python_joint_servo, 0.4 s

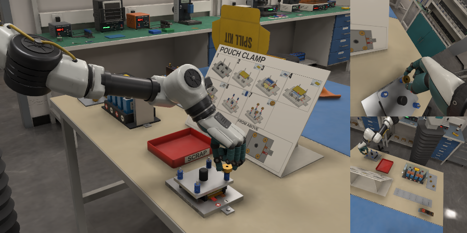R joints -3 64 57 33 -54 70, 276 -805 79, 0 0 -100, 12 -99 0, 6, tips 5 31 124, 24 61 126, 7 44 76, -10 40 68, -20 39 61. Torso joints 415. Base. Camera -400 -1070 514, 79 47 -40, 51 -86 -1
arm.servo_j([-0.061, 1.117, 0.998, 0.581, -0.944, 1.215])
arm.gripper.move(0.006)
arm.move_thumb(0.005, 0.031, 0.124)
arm.move_index(0.024, 0.061, 0.126)
arm.move_middle(0.007, 0.044, 0.076)
arm.move_ring(-0.010, 0.040, 0.068)
arm.move_little(-0.020, 0.039, 0.061)
torso.move(0.415)
base.move(0.000, 0.000, 0.000)

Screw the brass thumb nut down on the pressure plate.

arm.servo_j([-0.060, 1.117, 0.998, 0.580, -0.945, 1.215])
arm.gripper.move(0.000)
arm.move_thumb(0.019, 0.039, 0.123)
arm.move_index(0.017, 0.054, 0.124)
arm.move_middle(0.007, 0.044, 0.075)
arm.move_little(-0.021, 0.039, 0.061)
